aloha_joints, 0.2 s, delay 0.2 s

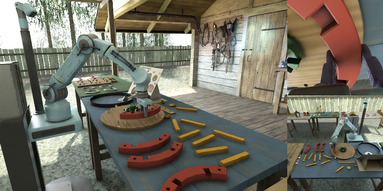R joints 50 41 12 89 -26 59 -50, 477 -383 79, 0 1 -100, -2 -100 -1, 37. Torso joints 508. Base. Camera 83 -1197 413, 43 87 -25, 89 -45 -3
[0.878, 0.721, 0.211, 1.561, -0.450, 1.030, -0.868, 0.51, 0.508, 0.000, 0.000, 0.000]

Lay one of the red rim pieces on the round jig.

[0.872, 0.724, 0.203, 1.564, -0.454, 1.023, -0.859, 0.38, 0.508, 0.000, 0.000, 0.000]
